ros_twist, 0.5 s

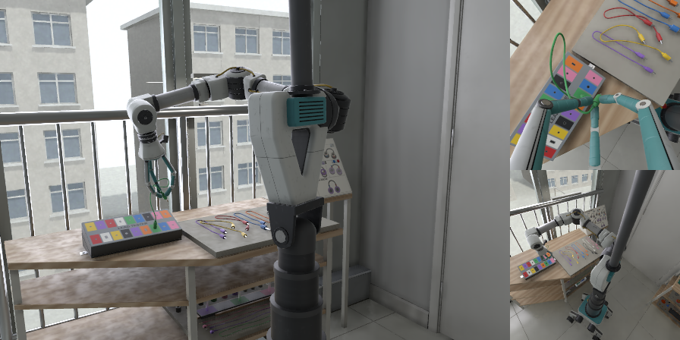R 560 15 189, 13 -29 -95, -96 21 -20, 8, tips 0 -10 199, 12 8 200, -7 4 199. Base. Camera -628 870 533, 65 -74 -18, -75 -66 -1

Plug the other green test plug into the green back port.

twist: {linear: {x: 0.091, y: 0.054, z: 0.013}, angular: {x: 0.45, y: -0.48, z: -0.22}}
gripper: {position: 0.000}
thumb: {thumb_x: 0.000, thumb_y: 0.000, thumb_z: 0.000}
index: {index_x: 0.000, index_y: 0.000, index_z: 0.000}
middle: {middle_x: 0.000, middle_y: 0.000, middle_z: 0.000}
cmd_vel: {linear: {x: 0.000, y: 0.000}, angular: {z: 0.000}}
